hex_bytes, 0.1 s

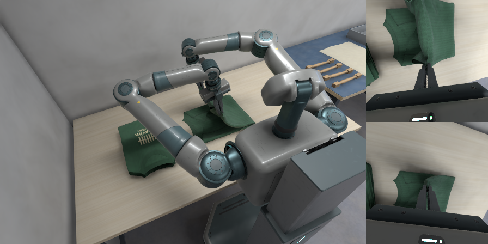R 41 721 956, 20 98 8, 91 -22 36, 5. L 121 721 756, 20 98 8, 91 -22 36, 4. Base. Camera 897, -6 72 69, 100 9 0

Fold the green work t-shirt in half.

80177D8717B78057F3FFF80177986F7C5805802FFF800800800
